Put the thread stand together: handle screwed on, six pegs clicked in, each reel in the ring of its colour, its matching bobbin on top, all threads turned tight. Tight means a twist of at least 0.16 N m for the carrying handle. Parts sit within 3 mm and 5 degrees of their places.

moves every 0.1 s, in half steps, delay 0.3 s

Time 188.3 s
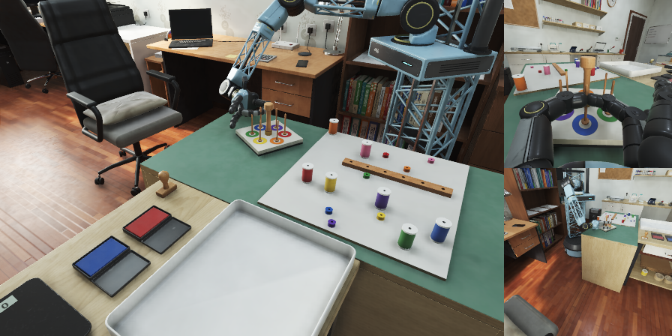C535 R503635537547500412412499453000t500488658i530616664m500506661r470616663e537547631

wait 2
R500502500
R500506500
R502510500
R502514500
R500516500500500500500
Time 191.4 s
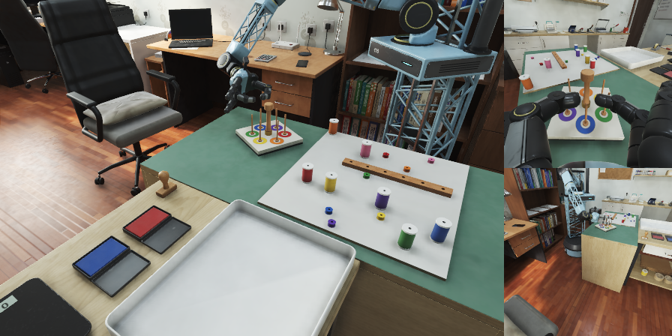C535 R501622541545527415412500453022t500476657i530623659m500521660r470625657e543523634

R494478511548498527500
R494478513548498527500
R494478513548500525500
R494478513550500525500
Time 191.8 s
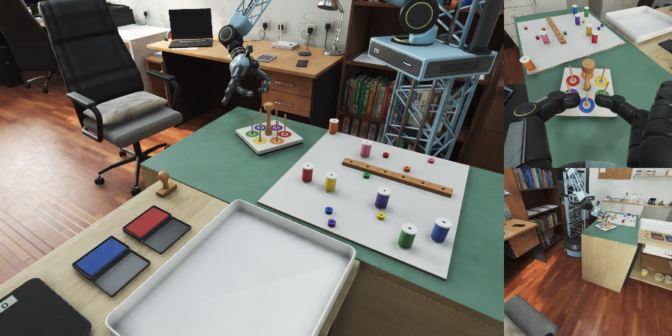C535 R499617544536565433412500453022t500476657i530623659m500521660r470625657e553494624

R494480511550498527500
R494480513550498527500
R493480515548498525500
R493480515546500524500
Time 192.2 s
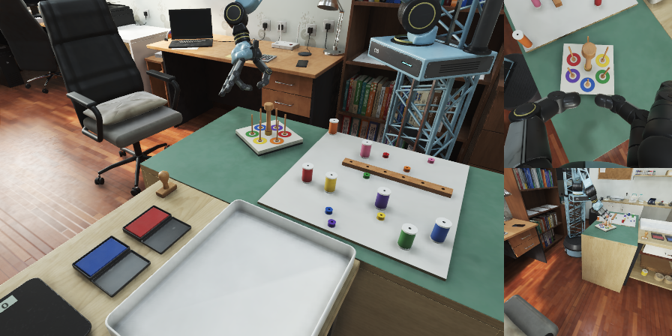C535 R498613548521589459412500453022t500476657i530623659m500521660r470625657e564474606

R493484515541500521500e541464418
R491488517536500516500e530478434
R491498519525498510500e516490456
R493504515e504500476
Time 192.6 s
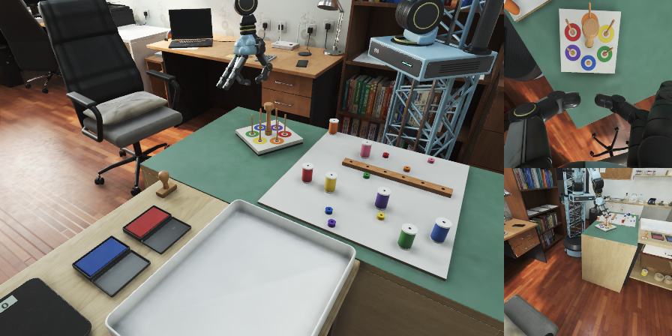C535 R496609552505599489412499453022t500476657i530623659m500521660r470625657e574464587

R496506510e499502492
R499504504502500500500e499502496
R500502500
hold
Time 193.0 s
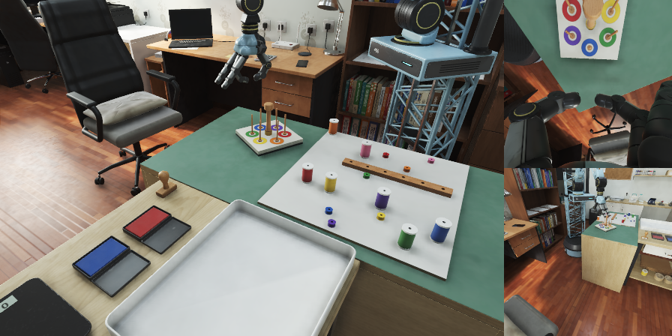C535 R494609555500600499412500453022t500476657i530623659m500521660r470625657e576463582

hold
Rt500495506m500506505
Rt500477518m500524516
Rt500455521m500549520
Rt500444514m500558513
